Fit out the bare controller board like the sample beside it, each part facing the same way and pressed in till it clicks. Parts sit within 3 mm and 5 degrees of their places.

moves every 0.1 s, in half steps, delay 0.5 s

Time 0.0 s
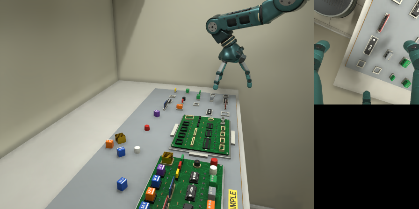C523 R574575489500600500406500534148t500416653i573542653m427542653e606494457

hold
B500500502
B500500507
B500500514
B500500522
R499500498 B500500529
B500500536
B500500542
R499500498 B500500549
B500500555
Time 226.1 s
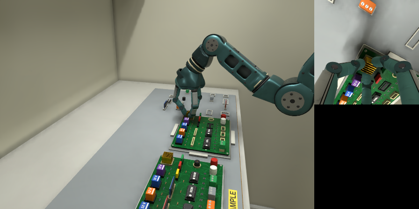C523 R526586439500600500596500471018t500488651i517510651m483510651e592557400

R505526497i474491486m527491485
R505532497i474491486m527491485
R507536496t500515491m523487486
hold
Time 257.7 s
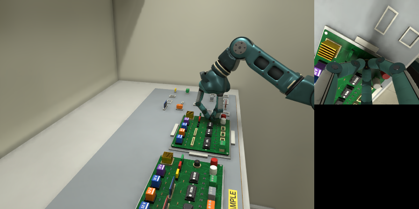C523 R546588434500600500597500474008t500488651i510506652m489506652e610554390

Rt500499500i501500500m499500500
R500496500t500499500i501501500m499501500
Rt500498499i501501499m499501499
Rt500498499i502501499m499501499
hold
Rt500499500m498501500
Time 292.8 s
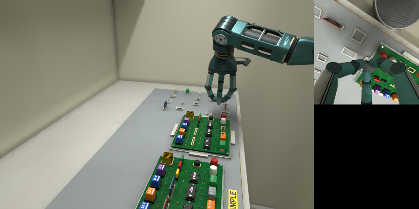C523 R553575438500600501474501403011t500488651i512507652m487507652e607524388

R495538461i478490487m522489486
R498534485i478490487m522489486
R499522498i478490487m522489486
Ri478490487m522489486
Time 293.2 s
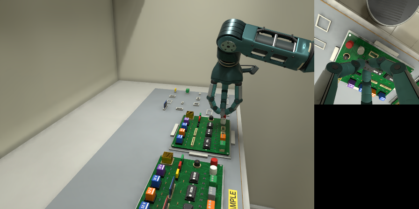C523 R551576416500600501474501403011t500488651i512507652m487507652e610525383

Ri478490486m522489486
Ri478490486m522489486
Ri478490487m522489486
R498500501i478490487m522489486
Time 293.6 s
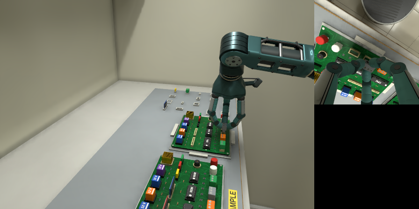C523 R550583409500600501474501403011t500488651i512507652m487507652e610525382

R497502499i478490487m523490486
Ri478490487m523490486
R500502500i478490486m523490486
R500504500i478490486m523490486
R500506500i478490486m523490486
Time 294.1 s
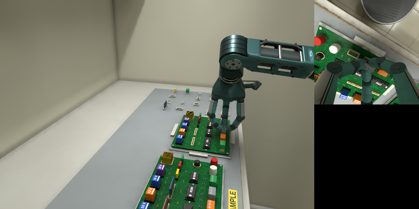C523 R550584409500600500474500403011t500488651i512507652m487507652e610525382

R500508500i478491487m523490486
R501506502i478491487m523490486
R501504502i478491487m523490486
Ri478491487m523490486
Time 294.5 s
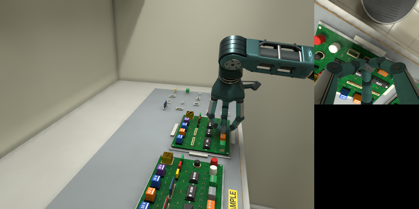C523 R549584409500600500474500403011t500488651i512507652m487507652e610525382

Ri478491487m523490486
Ri478491487m523490486
R500502500t500514492i476490485m525489484
R500508500t500515492i475489484m526488483
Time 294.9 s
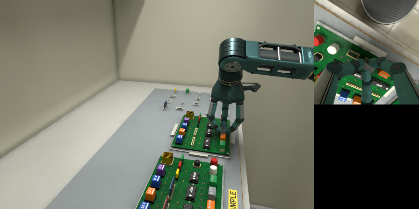C523 R549585409500600500474500403011t500488651i512507652m487507652e610525382

R500514500i474489483m526488482
R502516499i474489484m526488483
R503522498i475489484m526488483
R502526496i475489484m526489484
R502530496t500516491
hold
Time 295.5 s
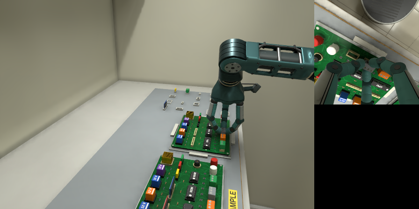C523 R549586409500600500474500403010t500488651i512507652m488507652e610525382

hold
R502518499
R502510499
R500502500
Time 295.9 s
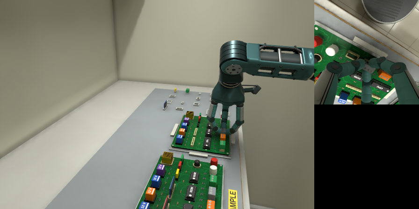C523 R550587409499600501474501403010t500488651i512507651m488507652e610525382

R500494500
R500494500
hold
hold
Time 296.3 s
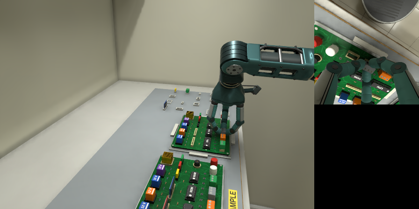C523 R550587409499600500474500403010t500489651i512507651m488507652e610525382

Rt500508496i487493493m513492493
Rt500501500i499500500m501500500
Rt500499500i501500500m499500500
Rt500499499i501501499m499501499
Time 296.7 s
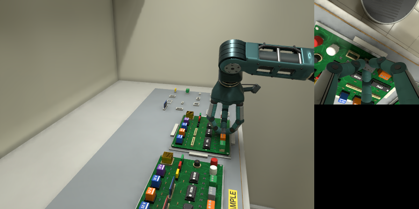C523 R550586409500600500474500403010t500488651i512507652m488507652e610525382

Rt500498499i501501499m499501499
Rt500497499i502501499m498501499
Rt500497500i503502500m497502500
Ri502501500m498501500
R500500500t500498501m498501500
Rt500497501
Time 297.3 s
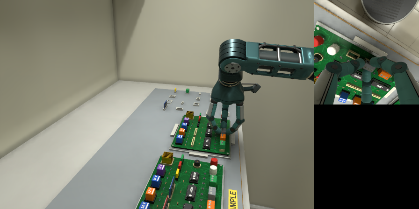C523 R550586409500600500474500403015t500486651i515508652m485508653e610525382

R501488502t500497501
R501468506
R507458528500494500500
R517466564499484498500
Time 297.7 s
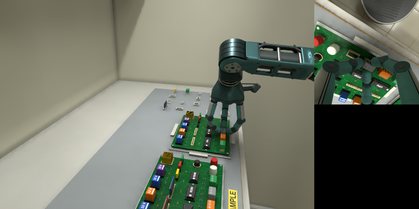C523 R549586409500600500474500403021t500483651i517510652m483510652e610525382

R527478596498476497500
R529486611500472496500t500499500
R530490613501472497500
R530494613501472497500
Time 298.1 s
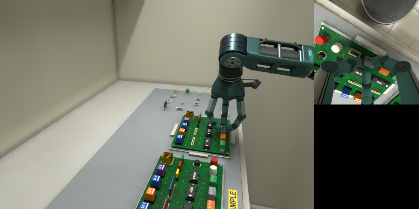C523 R550581411500600500475500403023t500481652i517510652m482510652e611525383

R531496614499472498500
R531498614498472497500
R529500611500472496500
R526502603501474497500
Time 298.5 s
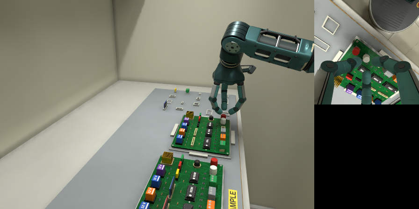C523 R556577432503600499493499400024t500480652i517510652m482510652e612525385

R522504587499478498500
R517506564500484500500
R511506538502490499500
hold
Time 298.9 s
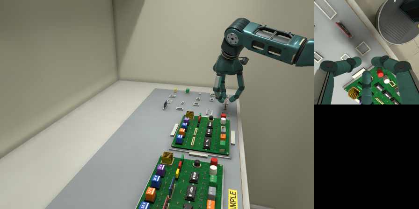C523 R562577455505600498513497401024t500480652i517510652m482510652e609524393

hold
R499500498
hold
R500508500m501500500
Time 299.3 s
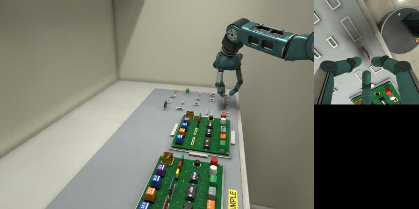C523 R566578469506600498525496403024t500480652i517510652m482510652e607523400

R499524498t500503499i496497498m505497498
R501538497t500501500i499499500m501499500
R499542498t500502499i498499499m502499499
R499536498t500505498i494497497m506496497
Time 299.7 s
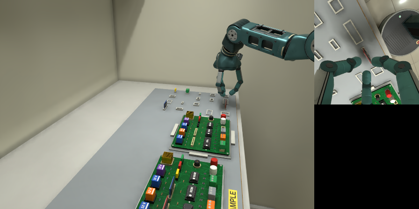C523 R566578469506600499525497403024t500480652i517510652m482510652e607522400

R500526500t500499500i501500500m500500501
R500516500t500502500i497498499m504498499
Rt500505498i493496497m507496497
Rt500509497i490494495m510494494
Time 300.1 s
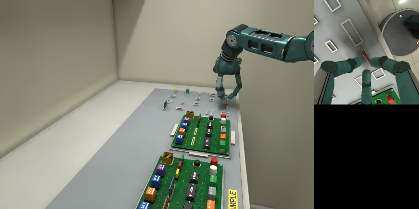C523 R566583469507600498525497403019t500481652i515509651m485509651e607522400

Rt500497501i503502502m498501501
Rt500494504i507504504m493504504
Rt500493504i507504504m491505504
Rm494503502
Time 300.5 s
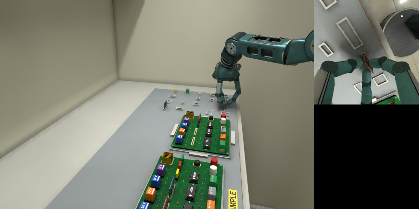C523 R566588469506600499525497403011t500484651i512507650m489506650e606522400

Rt500500499i501500500m499501500
Rt500501499
Ri499499499
Rt500504500i496498500m504498500
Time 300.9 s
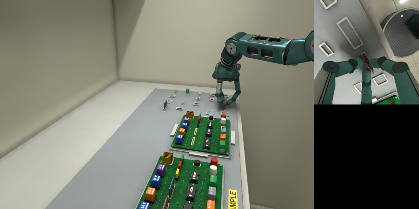C523 R566588469506600499525497403019t500481653i516509652m485509652e606522400

Rt500505500i496497500m504497500
Rm504497500
Rt500505500i495497500m505497500
Rt500505500i495497500m505497500
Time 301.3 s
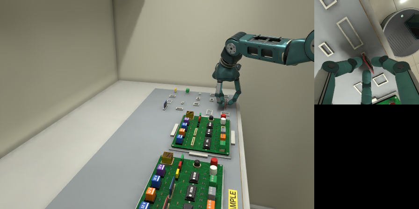C523 R566588469506600499525497403021t500482652i516509653m484509653e606522400

Rt500505500i495497500m505497500
Rt500499500i500500499m505497499
Rm506496499
Rt500505498i493496496m505497497
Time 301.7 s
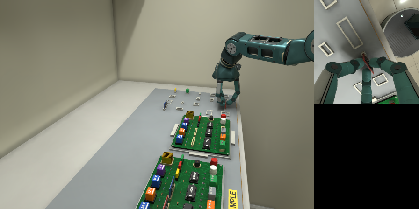C523 R566588469506600499525497403011t500487652i512507653m488507653e606522400

Rt500510496i487492494m510494494
Rt500513494i482490490m514492490
hold
hold
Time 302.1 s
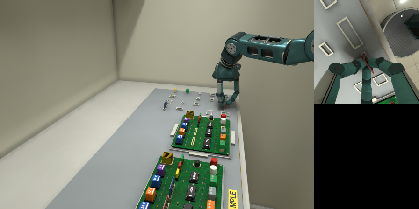C523 R566588469506600499525497403007t500488653i512507654m491505653e606522400

hold
R500482500
R498462497
R489446481
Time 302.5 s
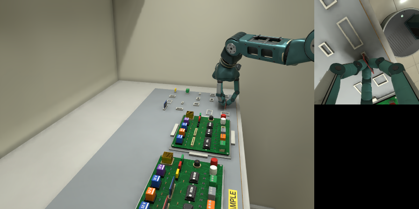C523 R566588469506600499525497403002t500492652i511506653m493504652e606522400

R476444460
R461454435
R449472414
R444484403
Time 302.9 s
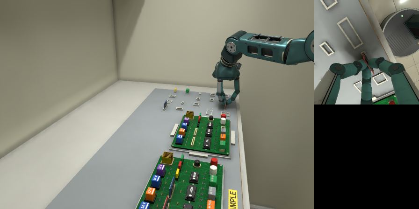C523 R566585469506600499525497403002t500492652i511506653m494504652e607523400

R442490402
R443494401
R443496404498502501500
R443498404
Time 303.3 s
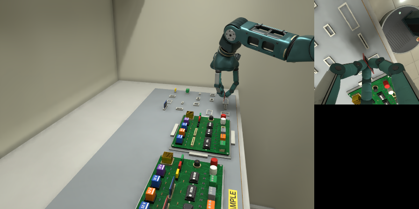C523 R559575457506600499525497403002t500492652i511506653m494504652e607524395

R443498404
R442500402m512493492
R442504402
R442506402
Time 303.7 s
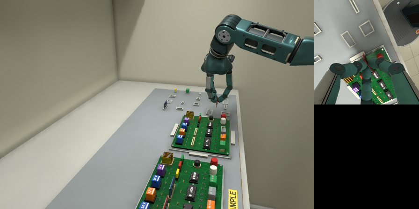C523 R547574436506600499525498403001t500493651i511506653m494503652e606524389

R446510406
R452522419
R463534438
R479538464
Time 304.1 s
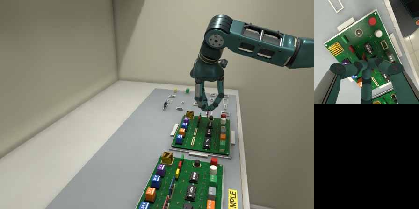C523 R535574416506600499524497403000t500493651i509505653m494503652e600523386

R494534485
R500522500
R501508502500502500500
hold
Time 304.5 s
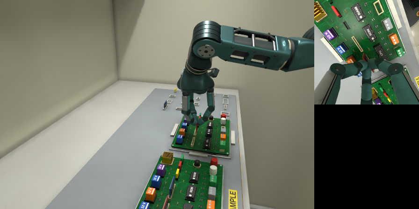C523 R525578400506600499524497403000t500493651i509505653m494503652e592521382

R502500499500500500500
hold
hold
R499498498
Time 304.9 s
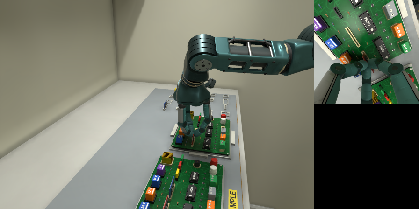C523 R524583398506600498524497403000t500493651i509505653m494503652e591520381

R498498497
hold
hold
hold
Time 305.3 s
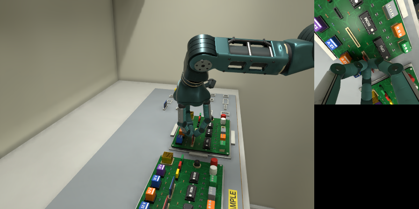C523 R524583398506600499523497403000t500493651i509505653m494503652e591520381

R496498498
hold
R496498498
R497500499
hold
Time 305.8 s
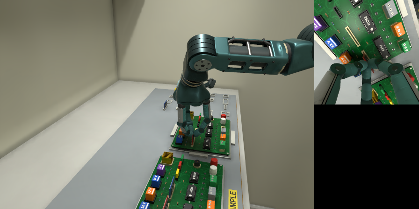C523 R524583398506600499523497403000t500493651i509505653m494503652e590520381

R500500500500502500500i485491491
hold
hold
R503502501505500509500
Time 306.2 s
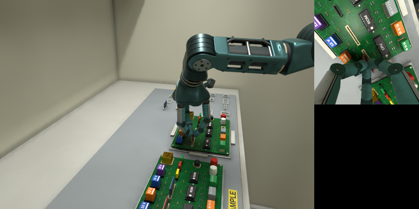C523 R523582397506600499524497403000t500493651i509505652m494503652e589520381

R505504501507498516500
R504506502508498514500
R501508502503500505500t500507497i487493493m510494494
R502508499t500503499i492495496m505497497
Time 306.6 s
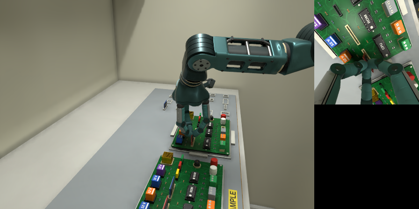C523 R523582397506600498523497403000t500493651i509505653m494503652e589520381

R501508495
R502508496
R502510499
hold
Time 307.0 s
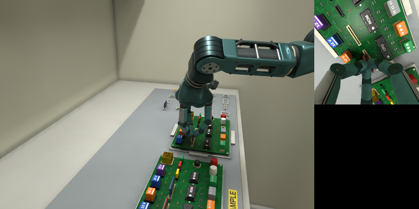C523 R524583398499600502523503403000t500493651i509505653m494503651e594522380

R501512497
hold
hold
R502512499
